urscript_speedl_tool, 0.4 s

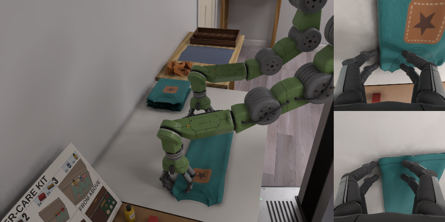R 122 891 1176, 8 100 -2, 95 -8 -31, 56, tips 18 -36 147, 18 36 147, -18 36 147, -18 -35 147. L -1 891 791, 8 100 -2, 95 -8 -30, 53, tips 18 34 147, 18 -34 147, -18 -35 147, -18 34 147. Base. Camera 916, -3 57 82, 100 5 0

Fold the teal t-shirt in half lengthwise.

speedl(in_tool([-0.001, 0.000, 0.006, 0.00, 0.00, 0.00]), a=5) # right
rq_move(141) # right
set_thumb([0.000, 0.000, 0.000]) # right
set_index([0.000, 0.000, 0.000]) # right
set_middle([0.000, 0.000, 0.000]) # right
set_ring([0.000, 0.000, 0.000]) # right
speedl(in_tool([0.000, -0.001, 0.018, 0.00, 0.00, 0.00]), a=5) # left
rq_move(148) # left
set_thumb([0.000, 0.000, 0.000]) # left
set_index([0.000, 0.000, 0.000]) # left
set_middle([0.000, 0.000, 0.000]) # left
set_ring([0.000, 0.000, 0.000]) # left
set_base([0.000, 0.000, 0.000])
